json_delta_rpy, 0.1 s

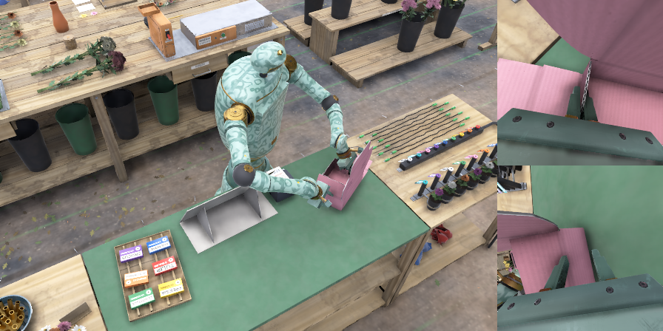R 547 -221 80, 34 54 -77, -6 -81 -59, 44. L 587 42 19, 55 -3 -84, -6 -100 0, 3. Base. Camera 856 -1459 1632, -35 59 -73, 87 50 -1

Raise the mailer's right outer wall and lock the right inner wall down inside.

{"right": {"position": {"x": -0.2, "y": 8.9, "z": 1.4}, "rotation": {"roll": -2.2, "pitch": -1.3, "yaw": -1.0}, "grip": 0.49}, "left": {"position": {"x": -0.3, "y": 0.4, "z": 0.0}, "rotation": {"roll": 0.1, "pitch": -0.1, "yaw": 0.1}, "grip": 0.00}}
